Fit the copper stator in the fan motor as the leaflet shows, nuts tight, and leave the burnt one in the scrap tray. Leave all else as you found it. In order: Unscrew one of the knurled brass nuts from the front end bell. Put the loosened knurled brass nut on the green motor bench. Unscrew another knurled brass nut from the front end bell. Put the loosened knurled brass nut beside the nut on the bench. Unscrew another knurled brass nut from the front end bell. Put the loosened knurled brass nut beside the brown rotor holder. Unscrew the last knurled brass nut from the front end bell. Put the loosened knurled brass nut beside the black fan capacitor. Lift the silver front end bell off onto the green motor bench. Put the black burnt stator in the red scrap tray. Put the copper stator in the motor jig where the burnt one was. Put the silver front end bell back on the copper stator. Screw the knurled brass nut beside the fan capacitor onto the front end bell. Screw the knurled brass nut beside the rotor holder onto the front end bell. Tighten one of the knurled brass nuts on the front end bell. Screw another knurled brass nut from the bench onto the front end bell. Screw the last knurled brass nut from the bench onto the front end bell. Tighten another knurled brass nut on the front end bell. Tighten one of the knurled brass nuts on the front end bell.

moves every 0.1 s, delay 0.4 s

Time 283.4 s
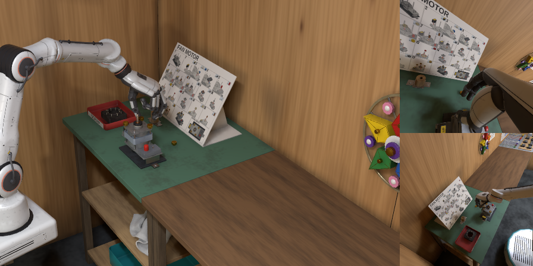C530 R457768763500600500600500506037t524537677i534595678m509595678r486557594l470555585e366679673

R497499487t498493501
R496500486t495490502
R492500486t493487502
R488501488t492484503
R485501493t489479504
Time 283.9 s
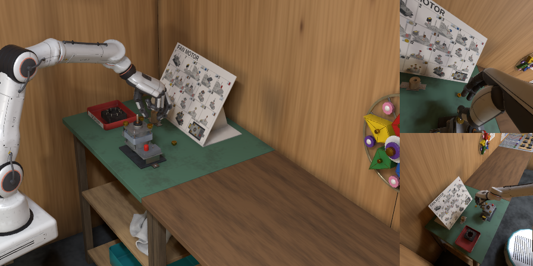C530 R461768761500600500600500506027t526546675i534595678m509595678r486557594l470555585e368680673

R486504499499499501500t491476504
R491504507t497479503
R498501511t502495501
R501499512t504507500
R503499511t505510499
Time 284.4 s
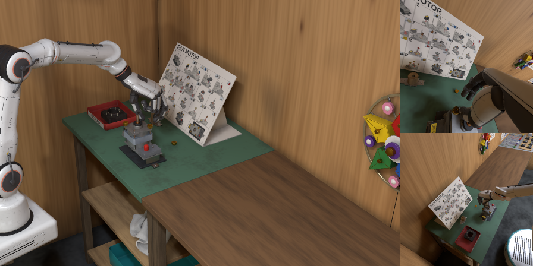C530 R457767756500600500600500506034t517540676i534595678m509595678r486557594l470555585e364678669

R506499509t504509499
R511498507t504511498
R512499502t502512498
R511499497t500511498
R506499491t499508499
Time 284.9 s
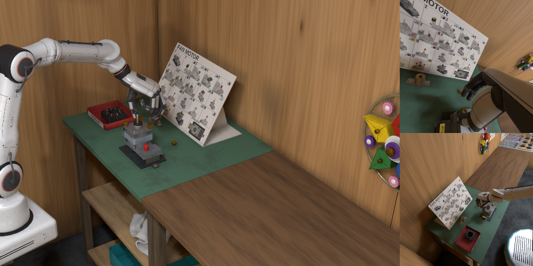C530 R456768762500600499600500507044t519529678i534595678m509595678r486557594l470555585e366679672

R501499486t497503499
R498499484
R497499484t492496501
R493499486t492491502
R489500489t492488503
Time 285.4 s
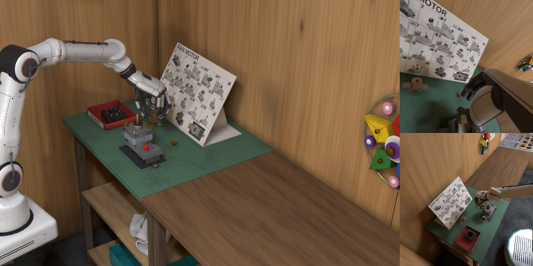C530 R460768762500600500600500506030t527543676i534595678m509595678r486557594l470555585e368680675

R486500494t491482503
R487500500t496481503
R492501506t501485502
R498500511t503490502
R501499509t504501500
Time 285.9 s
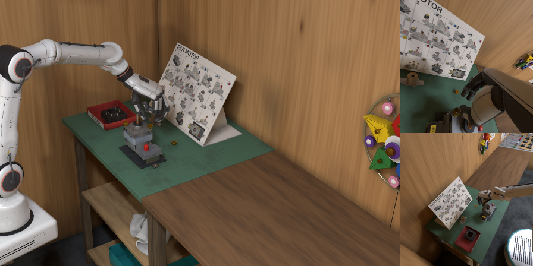C530 R458768756500600500600500506026t518548675i534595678m509595678r486557594l470555585e365678670

Rt505507500
Rt504509499
Rt504510499
Rt504511499
R502499501t505512498
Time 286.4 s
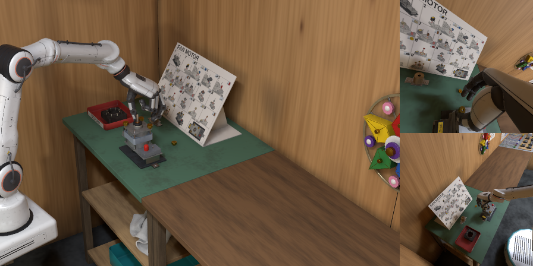C530 R455768760500600499600500507044t518529677i534595678m509595678r486557594l470555585e365679671

R503499505t505513498
R506499509t505514498
R510498509t504515498
R513498505t502514497
R512499498t499510498
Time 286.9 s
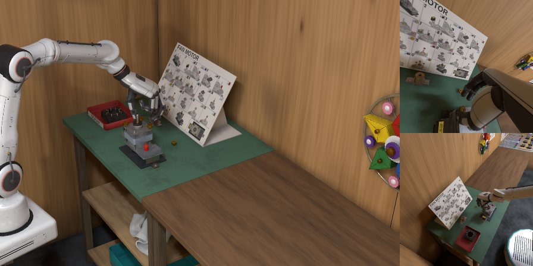C530 R455768760500600499600500507042t520531677i534595678m509595678r486557594l470555585e365679671

R507499493t497497500
R502499490t497492502
R498499487t497491502
R497499485t496491502
R494500486t493488502
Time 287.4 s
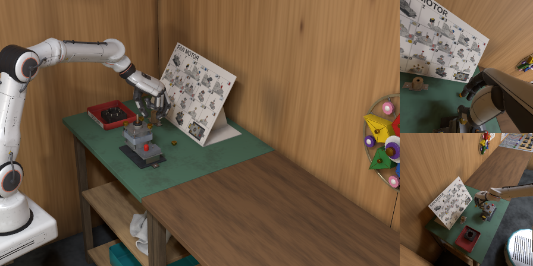C530 R460768763500600499600500507026t525547675i534595678m509595678r486557594l470555585e368680675

R489501487t492485502
R486502491t490482503
R486503496t489478504
R488505502t491473504
R493505509t497474503
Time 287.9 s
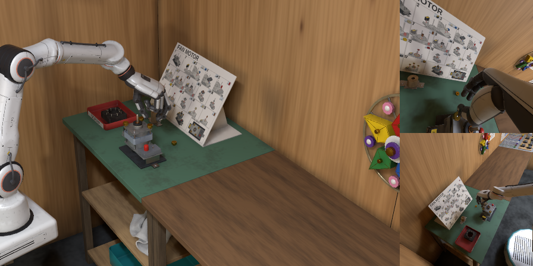C530 R460767758501600500600499506023t527550674i534595678m509595678r486557594l470555585e366679671

R499501511t502494501
R501499506t505508500
Rt505512499
Rt504510499
R500498499t503510499
